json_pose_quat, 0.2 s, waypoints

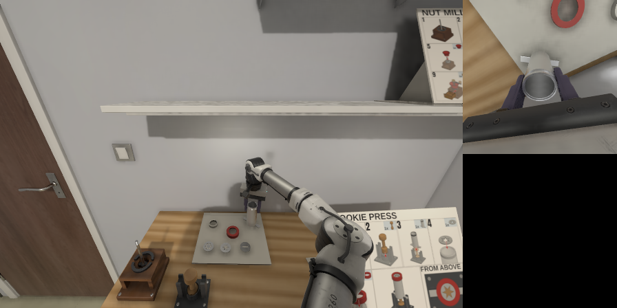R 842 -46 96, 0 0 -100, 22 98 0, 48. Base. Camera 263 7 606, 92 7 -38, 8 -100 0
{"arm": {"position": [0.842, -0.046, 0.096], "rotation": [0.000, -0.112, -0.994, 0.000], "gripper": 0.048}, "base": [0.000, 0.000, 0.000]}

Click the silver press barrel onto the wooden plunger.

{"arm": {"position": [0.840, -0.044, 0.100], "rotation": [-0.001, -0.105, -0.995, 0.000], "gripper": 0.038}}
